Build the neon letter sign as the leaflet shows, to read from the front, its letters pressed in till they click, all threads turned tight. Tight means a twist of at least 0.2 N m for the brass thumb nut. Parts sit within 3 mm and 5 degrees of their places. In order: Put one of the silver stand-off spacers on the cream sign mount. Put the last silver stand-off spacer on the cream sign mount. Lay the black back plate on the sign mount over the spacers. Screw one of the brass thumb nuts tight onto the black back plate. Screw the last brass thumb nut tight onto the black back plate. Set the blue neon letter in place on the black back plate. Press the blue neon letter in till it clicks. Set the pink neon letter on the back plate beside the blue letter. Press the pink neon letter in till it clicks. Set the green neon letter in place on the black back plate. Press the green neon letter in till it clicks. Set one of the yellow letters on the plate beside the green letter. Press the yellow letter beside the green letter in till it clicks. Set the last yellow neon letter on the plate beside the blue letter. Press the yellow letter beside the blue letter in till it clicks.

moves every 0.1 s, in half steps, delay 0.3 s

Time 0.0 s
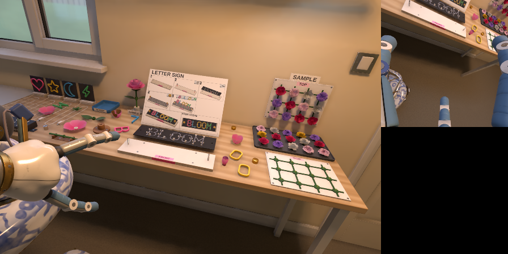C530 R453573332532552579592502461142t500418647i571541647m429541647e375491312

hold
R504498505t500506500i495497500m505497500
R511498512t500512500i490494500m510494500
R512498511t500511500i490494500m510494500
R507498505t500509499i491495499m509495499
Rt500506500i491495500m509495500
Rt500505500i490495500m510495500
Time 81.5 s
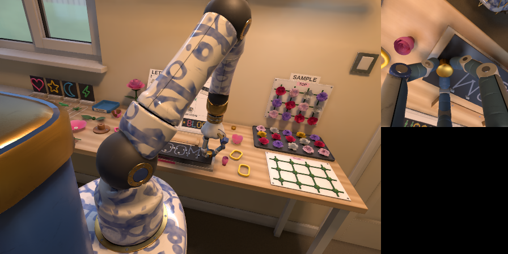C530 R528627423499600499403500523019t500483646i516508646m485509646e518504369

R499496503500610500500
R499496503500608500500
R499498503500608500500
R499496503500610500500
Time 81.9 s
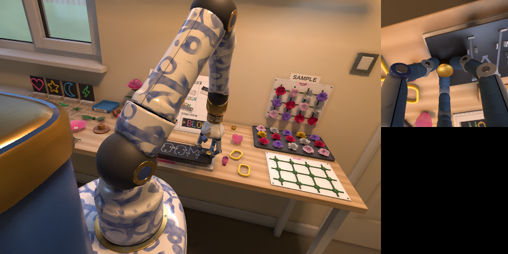C530 R528627423499600499443500582019t500483646i516508646m485509646e511503373

R499496503502610499500
R499496503502610499500
R499496503500610500500
R499498503500610500500
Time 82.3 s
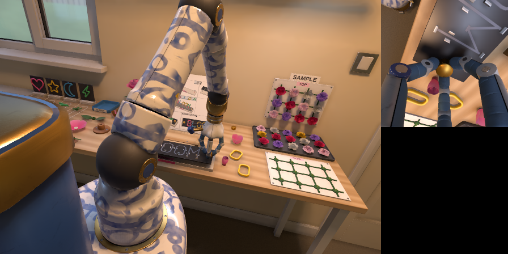C530 R528627423499600499532501595019t500482646i515508646m484508646e504502376

R499498503500604500500
R499496503502580499500
R499496503502552499500
R499498503500538500500
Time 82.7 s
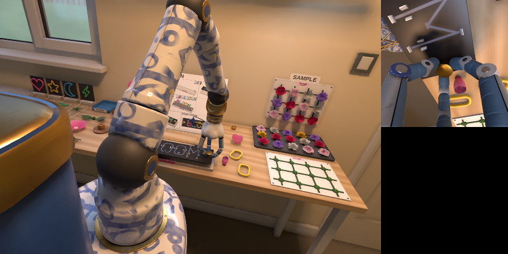C530 R528627423500600499591501541019t500483646i515509646m484508646e498502380

R499498503500536500500i482488489
R499496503500536500500
R499496503500536500500
R499496503500536500500
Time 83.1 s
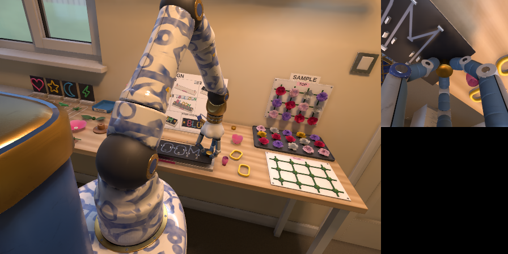C530 R528627423500600499600500505019t500483646i515509646m484509646e494503382

R499496503502534499500
R499496503502534499500
R499496503500536500500
R499498503500536500500
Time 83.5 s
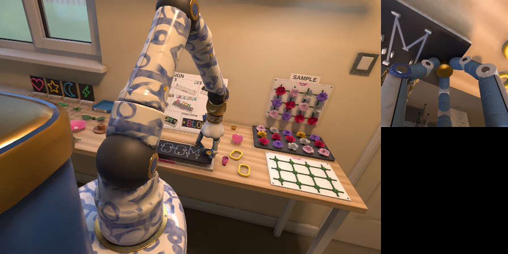C530 R528627423500600499596500474019t500483646i515509646m483509646e492503384

R499498503500536500500
R499496503500538500500
R499498503500540500500
R499498503500530500500
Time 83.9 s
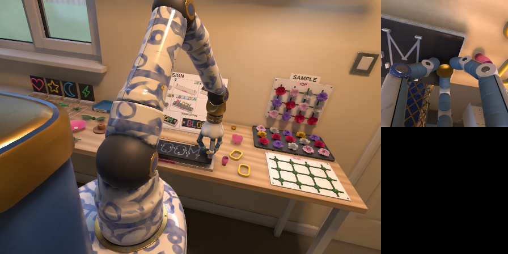C530 R528627423500600499587500452019t500483646i515508646m484510646e490504385

R499498503500520500500i480491489m517484488
R499498503500514500500
R498498501500512500500
R498498501500514500500i478493489m517482488
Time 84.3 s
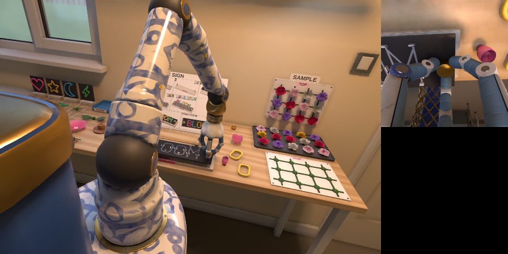C530 R528627423500600499570500429020t500483646i516507646m485512646e487504386

R501498502500514500500
R501498502501514502500
R498498501501514502500t500514493i477494488m517482487
R498498501500512500500
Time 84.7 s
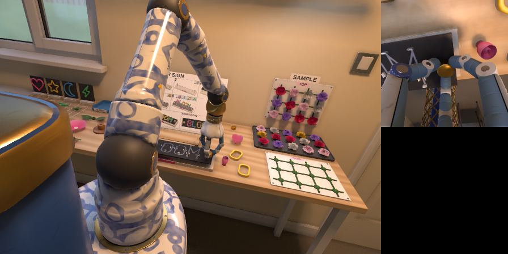C530 R528627423500600499563499422019t500484646i517506646m485512646e486505387

R498498501500512500500
R500500500500498500500i477495488
hold
hold
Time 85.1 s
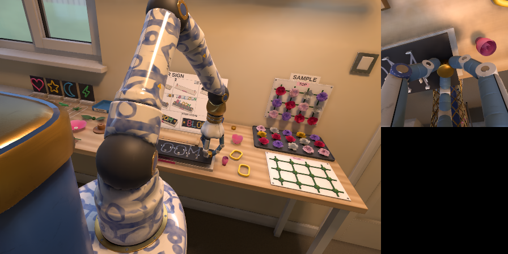C530 R528627423499600499554500416019t500484646i516507646m484511646e486505387

hold
hold
R498498501500516500500t500517491i474494485m521481484
R497496499500532500500t500518490i472493483m523480482
R497496499500538500500t500519490i471492483m524480481
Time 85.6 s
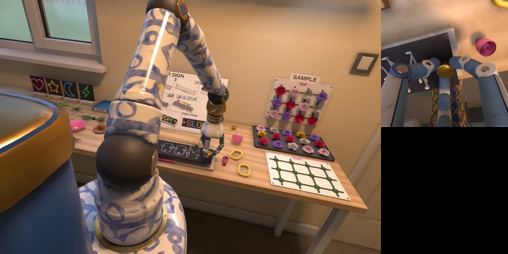C530 R528627423500600499555500417019t500484646i516507646m483510646e486505387

R497496499501540502500
R497496499501540502500i471493482
R497496499500540500500
R497496499498540501500
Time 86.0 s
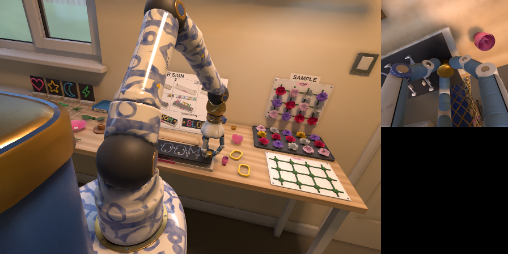C530 R528627423500600499539500408019t500484646i516507646m484510646e484505388

R497496499498540501500t500518490i469495482m523479481
R497496499500540500500
R497496499501536502500
R497496499501524502500i468497482m522477481
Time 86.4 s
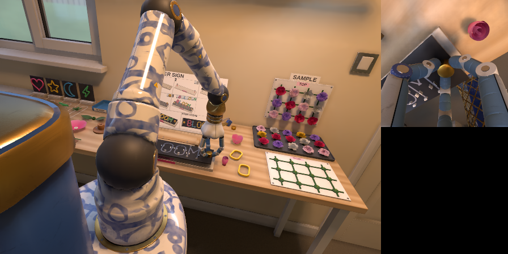C530 R528627423500600499511499401019t500485646i517506646m485511646e482507389

hold
hold
R500500500500500500500i467499482m522476480
hold
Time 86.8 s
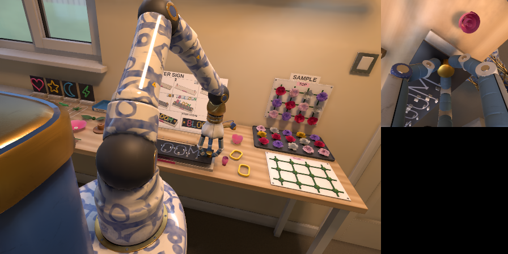C530 R528627423499600500488500401019t500485646i517505646m485511646e480507390

Rm521476482
hold
R500500500500500500500t501517491i467500483
hold
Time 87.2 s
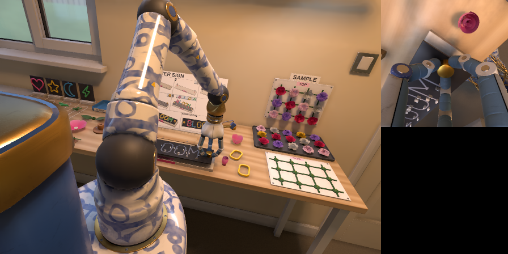C530 R528627423500600500488500401018t500485646i517506646m485511646e480508391

hold
Ri467500482m521476481
Rt501517491i469498483m522478482
R498498501t500508496i487496494m511490493
R496496500501506502500t500500499i502497500m500501500
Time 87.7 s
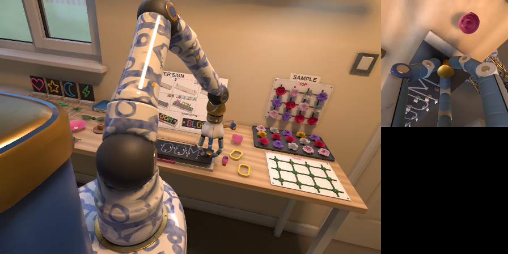C530 R528627423500600500489500401019t500485646i516507646m484510646e480508391

R496494500t500499500i502497500m499501500
R498496501t500499500i502497500m498500500
Rt500499500i501498499m498501500
Rt500497500i501499499m497501500
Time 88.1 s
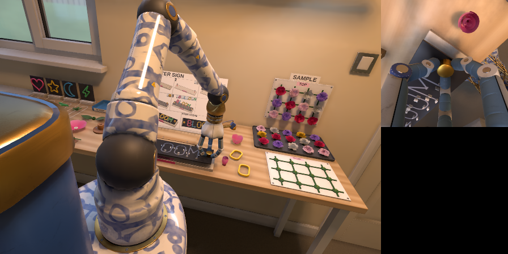C530 R528627423500600500488500401021t500483646i516511646m485511646e480507390

Rt500493500i504502499m495502500
Ri504503499
Ri503503500
Ri501502500
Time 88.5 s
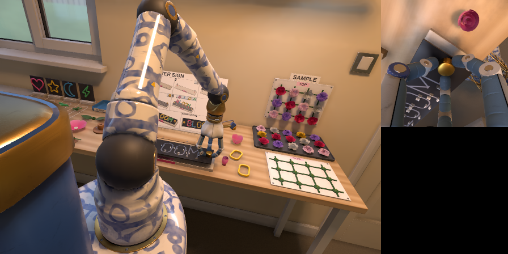C530 R528626423499600500487500401027t500480646i520510647m481512646e480507390

R500488500t500499500
R500470500i499500500
R501460502502490499500
R502460503505472497500
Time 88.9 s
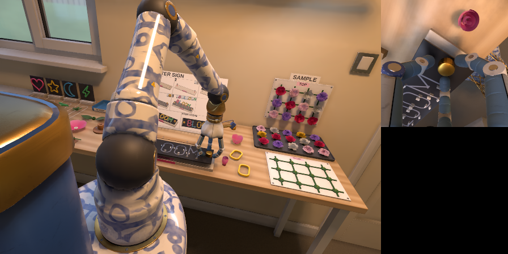C530 R528626423499600500487500401036t500475646i523513646m478513646e480507390

R505464509510454490500
R508468514518440483500
R509474516522434478500
R511478515524432473500
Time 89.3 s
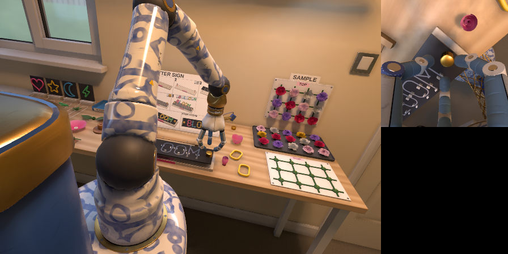C530 R528618424501600503501503400036t500474646i522513646m478513646e479503386

R510480517523432467500
R508480518520432461500
R508480518515438462500
R511480519511446466500
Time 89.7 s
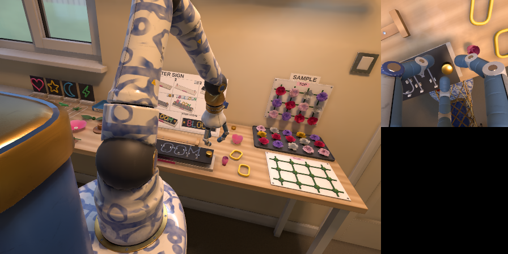C530 R530613428512597523550514415036t500474646i522513646m478513646e482495375

R510484517506456474500
R508488514501468481500
R503492510499482489500
hold
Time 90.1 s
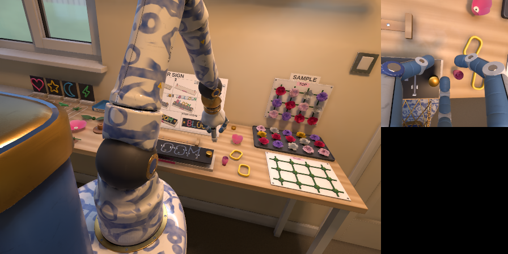C530 R532609433522589539582505443036t500474646i522513646m478513646e488490365

hold
hold
B503499500
B509497500
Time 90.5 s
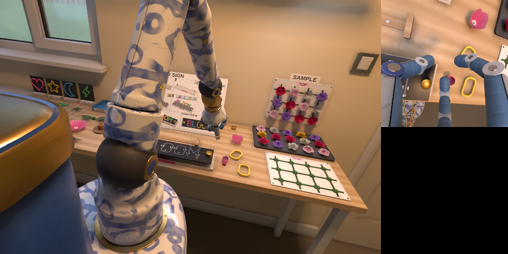C530 R533607435524587543590497457036t500474646i522513646m478513646e490490364

B518494500
B526490499
B533488499
B538487499
R501500502 B541486500
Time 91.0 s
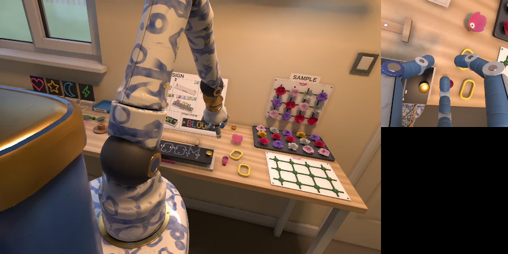C530 R535607438524587543590497456036t500474646i522513646m478513646e492490367

B541485500
B538486499
B534488499
B529490499
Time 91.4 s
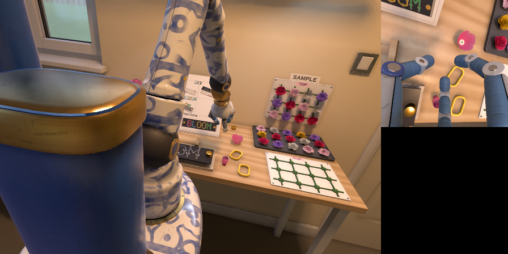C530 R543607451524587543590497456036t500474646i522513646m478513646e501490382

B521493500
B512496500
hold
hold
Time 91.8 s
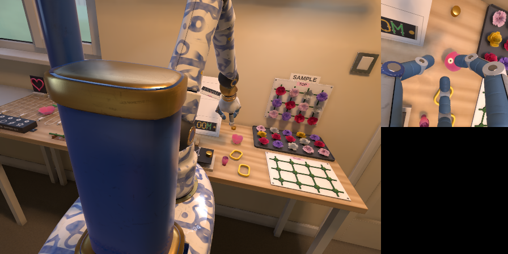C530 R553607467524587543590497456036t500474646i522513646m478513646e510490395

hold
hold
R507502501497490495500
R515506503493476488500
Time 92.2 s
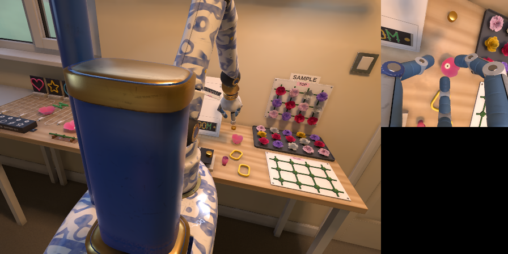C530 R555607469524587543590497456036t500474646i522513646m478513646e511490398

R520508507489462481500
R525510511485448474500
R524508518481436467500
R524508526481428462500
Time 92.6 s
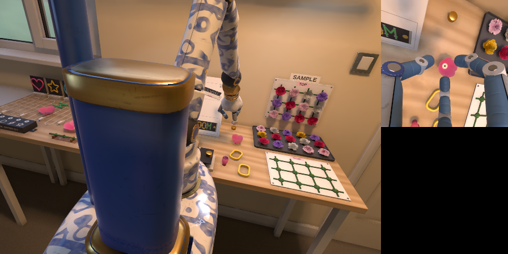C530 R556608469524587543593492464036t500474646i522513646m478513646e513491398

R520506528480426461500
R518504527478424462500
R513502527477424460500
R513502527479424459500
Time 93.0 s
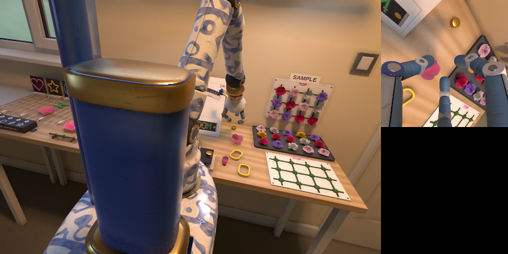C530 R561609473524587543596471504036t500474646i522513646m478513646e518493401

R511502528477424463500
R510500526473424465500
R509500527471424468500
R507500528468424472500
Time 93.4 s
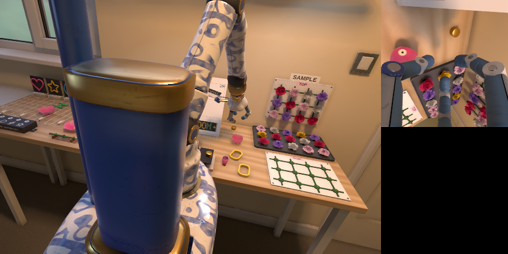C530 R565610479525587543565452559036t500474646i522513646m478513646e521496405

R509500527468424477500
R509498527469424481500
R509498527466422485500
R507500528465422487500
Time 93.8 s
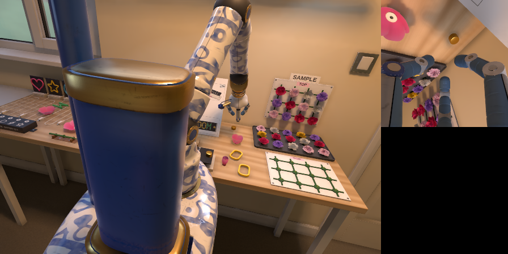C530 R567611485523589539507458591036t500474646i522513646m478513646e527500407

R506502531468422493500
R508502530470422496500
R508504530471420498500
R508506530474420499500
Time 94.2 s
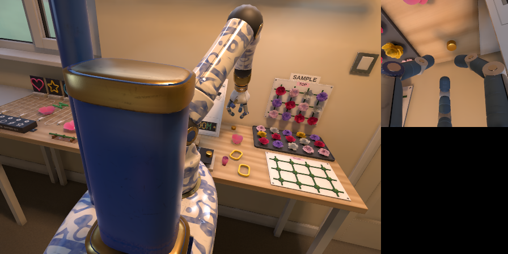C530 R568611491515595527449484585036t500474646i522513646m478513646e538508409

R507508533476420502500
R507510533480422505500
R507516528487432505500
R505522520492444502500
